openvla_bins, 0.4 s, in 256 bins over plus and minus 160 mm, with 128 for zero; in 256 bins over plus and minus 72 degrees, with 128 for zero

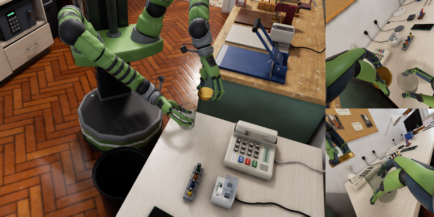R 115 33 1182, 89 40 21, -1 48 -88, 69, tips 15 1 147, 23 85 144, 5 85 144. L 175 -68 1101, -5 74 67, -57 -57 59, 69, tips 16 1 145, 23 -83 144, 6 -84 144. Camera 1621, 4 -74 -68

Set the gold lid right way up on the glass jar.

129 130 131 128 128 128 117 128 128 128 128 128 128 128 128 128 128 128 128 128 128 128 118 127 129 128 128 128 128 128 128 128
